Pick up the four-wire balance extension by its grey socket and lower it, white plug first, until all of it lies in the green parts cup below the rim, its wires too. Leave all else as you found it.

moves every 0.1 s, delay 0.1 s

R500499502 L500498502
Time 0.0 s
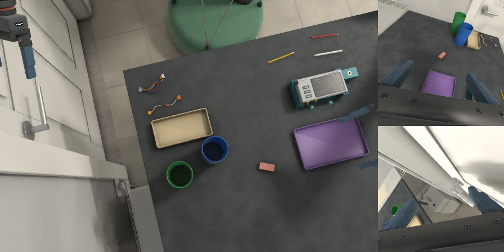C581 R398693314497563422413537533110e375743448 L600714275423556470465502594110e692733396

R503500502500501499500
R508501503501501497500
R517505505503503494500
R526509507506505490500
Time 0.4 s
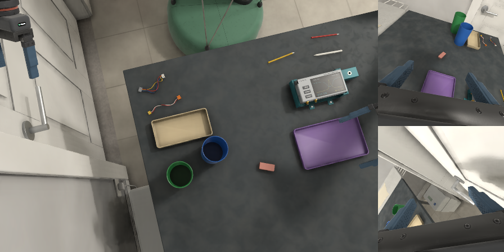C581 R400694315498564423415540535110e376743447 L600714275423556470465502594110e692733396

R533513508507507487500
R536513508508508486500e522514481
R535514508509508486500e524514480
R534515508509508486489e524513481
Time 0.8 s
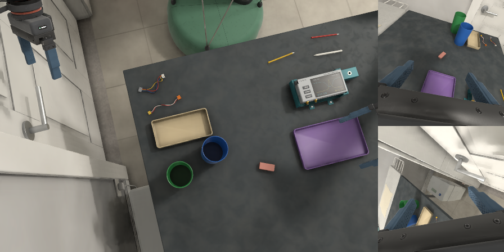C581 R415700317503572430428550548110e382748442 L600714275423556470465502594110e692733396

R532516507509509486500e522512483
R530515507509509487479e510502489
R528514506510509487500e496491495 L499498501
R525514506510509487490e489485498
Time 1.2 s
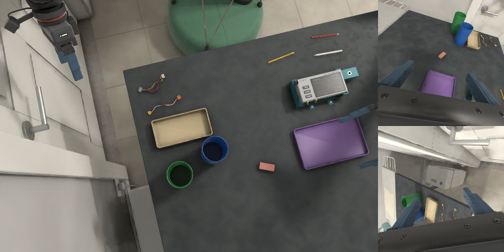C581 R428707320509580440446554564089e390752437 L600714275423556470465502594110e692733396

R524515506510510487500e488483498
R522516505511510488491e488482498
R519515504511510489500e494487496
R518515504511510489492e496490495 L500498502
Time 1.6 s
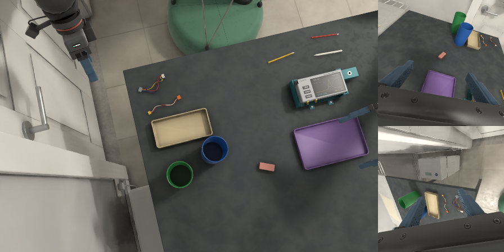C581 R438714322516586452466551579070e384746437 L600714275423556470465502594110e692733396

R517515503511511489500e499493494
R515515503511511489491e496490495
R515517502511511490500e500494495
R514518502511511490489e504499493
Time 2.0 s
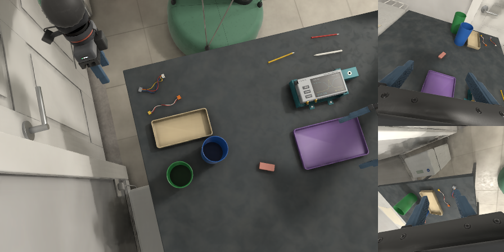C581 R445722323523590463488540591053e382742436 L600714275423556470465502594110e692733396

R515519502512510491500e508503492
R515520502512511491492e508503492
R517523501512511491500e510505492
R516527500512511492500e514511492
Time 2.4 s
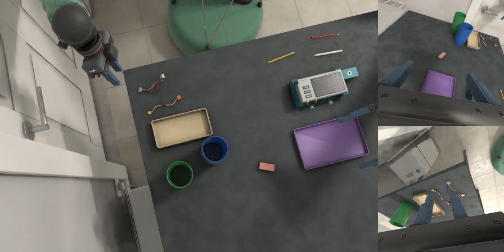C581 R452731323530592475508523597034e384742434 L600714275423556470465502594110e692733396

R516530499512511493500
R517533499512510494500
R515529499509508495500
R509520499506505497500
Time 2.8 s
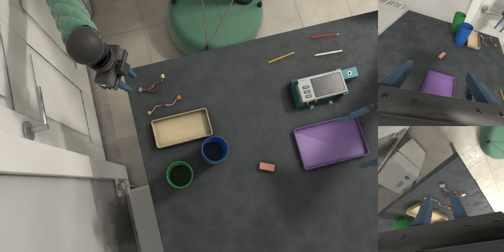C581 R459745322536592487524504597034e390748432 L600714275423556470465502594110e692733396

R504510500
R502502501501501499500
hold
hold
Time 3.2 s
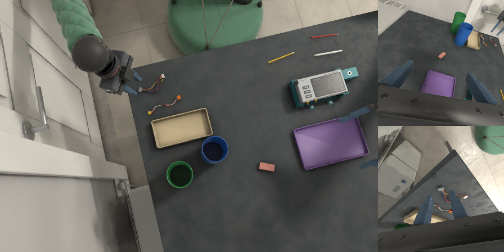C581 R461749321538592490528500596034e393751432 L600714275423556470465502594110e692733396

R499499501
hold
hold
R499497502
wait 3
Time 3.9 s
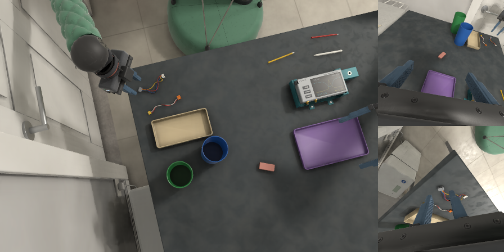C581 R461749322538592490528500596034e393751432 L600714275423556470465502594110e692733396

R502502501500500500497
R505506501
R507510500
R507512500499500500494
R506511500
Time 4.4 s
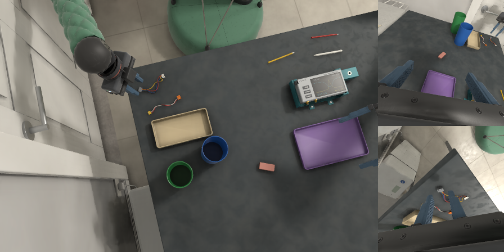C581 R462752321538592490528500596031e394752432 L600714275423556470465502594110e692733396

R504508500
R502503500
R501501501
R500500501
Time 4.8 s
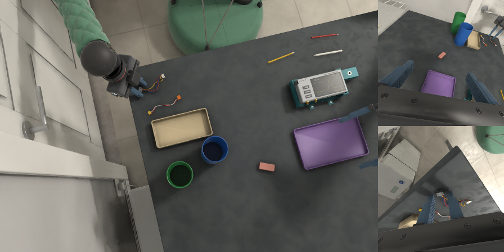C581 R465756321538592489528500596025e395754433 L600714275423556470465502594110e692733396

R500499502500500500484
hold
hold
R499499501
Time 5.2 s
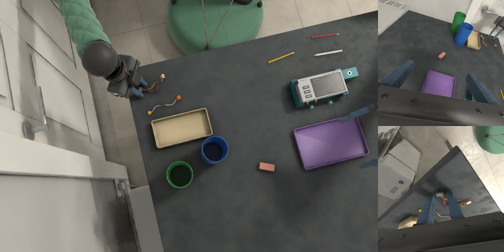C581 R465756321538592489528500596024e395755433 L600714275423556470465502594110e692733396

hold
hold
R500498501500500500496
hold
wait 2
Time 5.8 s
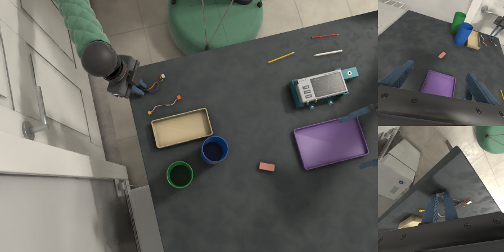C581 R465756321538592489528500596013e395754433 L600714275423556470465502594110e692733396

hold
hold
R500498502
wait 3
R501493501499499501500
R502487501498498501500
R504477500497498502500
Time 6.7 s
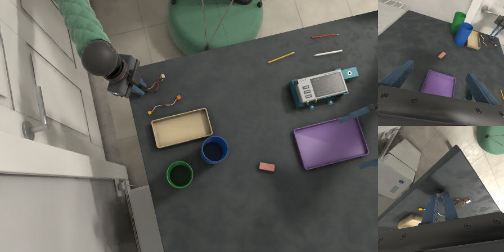C581 R465755321537592489527501596013e395754432 L600714275423556470465502594110e692733396

R505468499495497503500
R508458494493494505500
R510453489491491506500
R512456484490489508500
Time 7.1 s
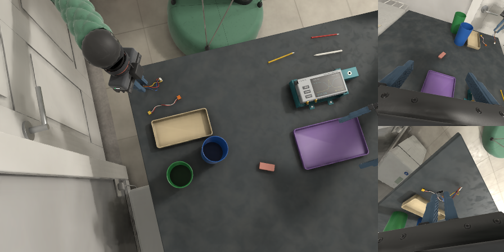C581 R468738318532593482517513598013e394744424 L600714275423556470465502594110e692733396

R513462481489489509500
R513466479489488510500
R512469479490488510500
R512469477490488511500
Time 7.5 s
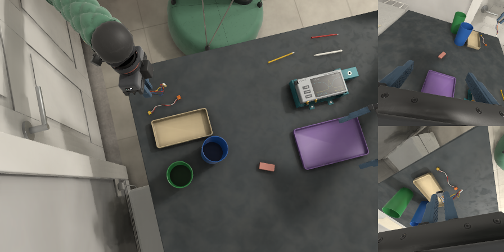C581 R473725310524594474500527596013e395735416 L600714275423556470465502594110e692733396

R514472477491488511500
R514473475491488512500
R515475475492487512500
R515479474493487512500
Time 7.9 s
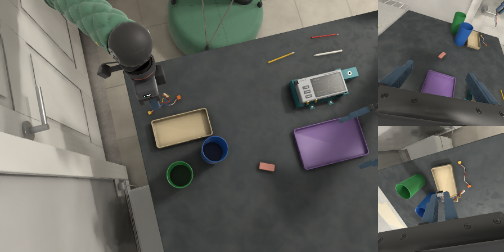C581 R479714299514593465477537590013e398720406 L600714275423556470465502594110e692733396

R516481473494487512500
R516484471494488513500
R518487471495488513500
R519491470496487513500
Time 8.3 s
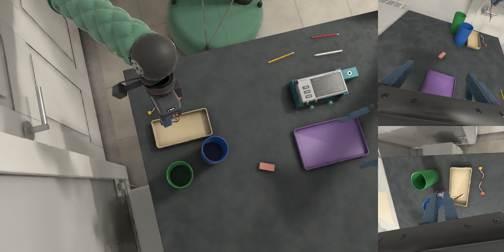C581 R488706285502591459451537579013e407704394 L600714275423556470465502594110e692733396

R519493469497487513500
R516496473498489511500
R515497477498491510500
R510498485499494507500
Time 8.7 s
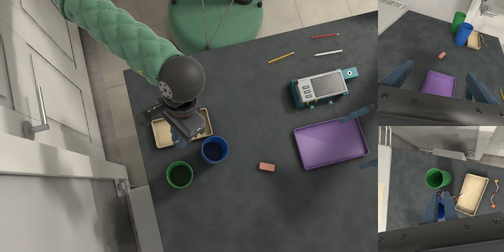C581 R495705272494589456433529568013e417694386 L600714275423556470465502594110e692733396

R506498491499496504500
hold
hold
hold
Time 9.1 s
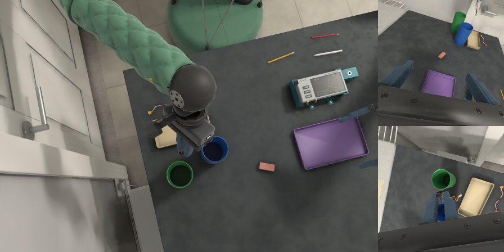C581 R497705269493589455429527565013e420692385 L600714275423556470465502594110e692733396

R500498501
hold
hold
hold
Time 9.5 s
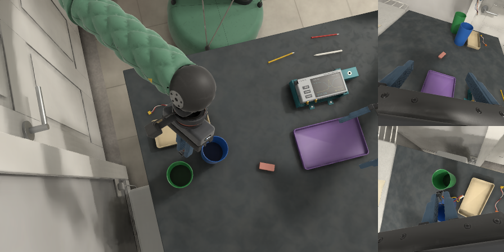C581 R497705269493589455429527565013e420692385 L600714275423556470465502594110e692733396

R500498498
R499499492
R499499483
R499498474
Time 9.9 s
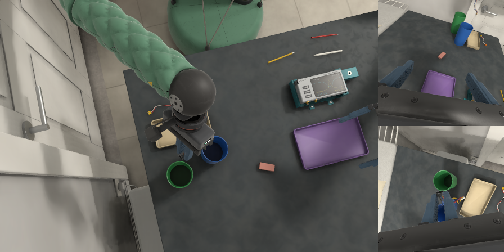C581 R497705266493589455429527565013e421692384 L600714275423556470465502594110e692733396

R500498468
R500499468
R499503473
R499509480
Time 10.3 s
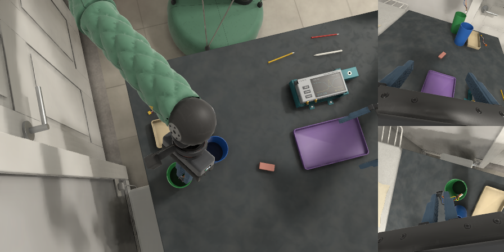C581 R497706252493589455429527565013e430688380 L600714275423556470465502594110e692733396

R497518491
R497526501500500501500
R494531509503501503500
R494531513505501504500
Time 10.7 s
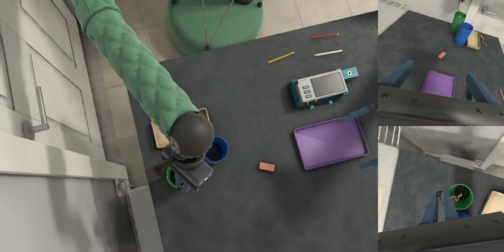C581 R496715249491589456429526566013e434691379 L600714275423556470465502594110e692733396

R494532514508502506500
R493531512509502508500
R496523508508502507500
R497519506507502506500
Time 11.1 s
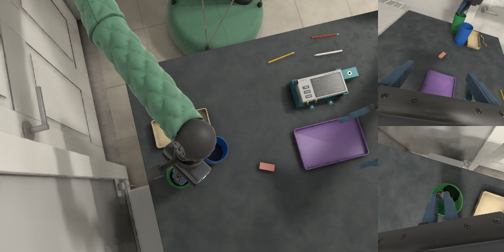C581 R493729254482592466429512570013e435695379 L600714275423556470465502594110e693733397

R499514504505502504500
R499512503504501503500
R500507502503501503500
R500504502502501502500
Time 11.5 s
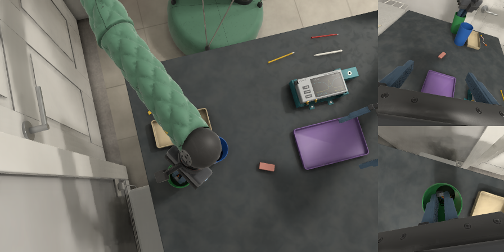C581 R493736254475593474431501572013e441696377 L600714275423556470465502594110e692733396

R500501502501500501500
hold
hold
R500498502500500500510
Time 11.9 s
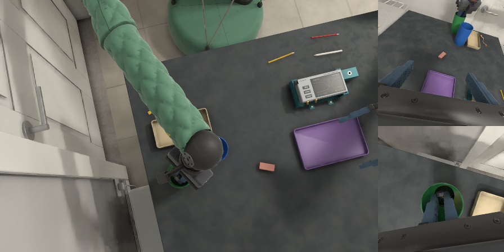C581 R493737254474593475431500572013e441696377 L600714275423556470465502594110e692733396

R500498502500500500508
hold
hold
R500497502
R501492502
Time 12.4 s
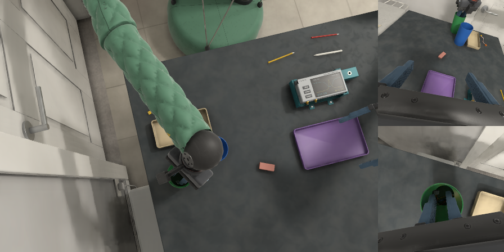C581 R493737254474593475431500572021e442696377 L600714275423556470465502594110e692733396

R502485503
R504474506
R506466508499500500507
R509461510498500500500
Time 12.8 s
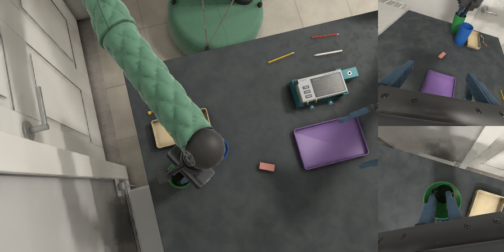C581 R494729256474593475430500572021e441692377 L600714275423556470465502594110e692733396

R512461513497500500530e504484497
R515462516496499500500e500485499
R515467517495499499511e500489498
R512475513496499499500
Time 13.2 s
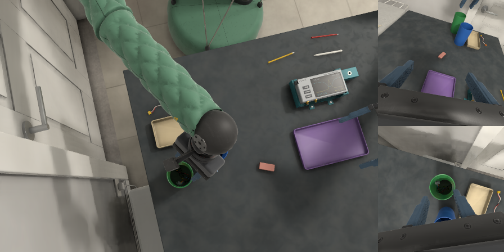C581 R500714261474592470430504571059e437686377 L600714275423556470465502594110e692733396

R509482509
R504491505499500500500
hold
R500499502
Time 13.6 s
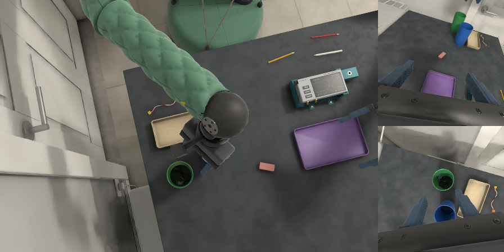C581 R503708264475591466430507571059e436684378 L600714275423556470465502594110e692733396

hold
hold
hold
hold
